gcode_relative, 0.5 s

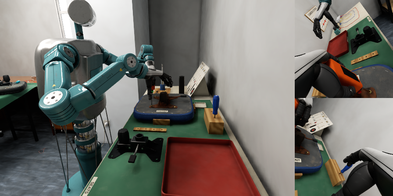R 498 -218 267, 28 20 -94, 77 53 34, 96, tips 15 -12 123, 23 106 124, 6 106 125. L 445 64 238, 0 1 -100, -30 95 1, 36, tips 16 -22 124, 20 -72 125, 4 -73 125. Base. Camera 481 -987 492, -5 95 -32, 100 4 -5

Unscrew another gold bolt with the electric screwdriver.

T2 G91 G1 X4.2 Y-2.6 Z26.5 A0.1 B0.0 C0.2 S21.1
T2 M100 (thumb) -1.5 0.3 -0.3
